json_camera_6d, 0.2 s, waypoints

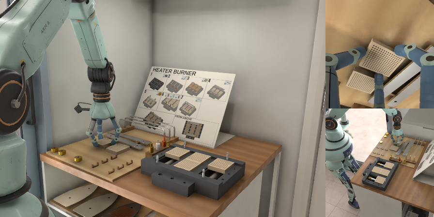R -218 117 1097, -2 97 24, 61 -18 77, 57, tips 0 -35 146, 33 17 146, -33 17 146. Base. Camera 405, 2 -97 -24
{"arm": {"position": [-0.218, 0.117, 1.097], "rotation": [-0.795, -0.156, 0.587, 0.607, -0.178, 0.775], "gripper": 0.057, "thumb": [0.000, -0.035, 0.146], "index": [0.033, 0.017, 0.146], "middle": [-0.033, 0.017, 0.146]}, "base": [0.000, 0.000, 0.000]}

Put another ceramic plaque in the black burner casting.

{"arm": {"position": [-0.214, 0.088, 1.087], "rotation": [-0.802, -0.152, 0.578, 0.597, -0.176, 0.782], "gripper": 0.042, "thumb": [0.000, -0.030, 0.144], "index": [0.021, 0.013, 0.143], "middle": [-0.021, 0.014, 0.144]}, "base": [0.000, 0.000, 0.000]}
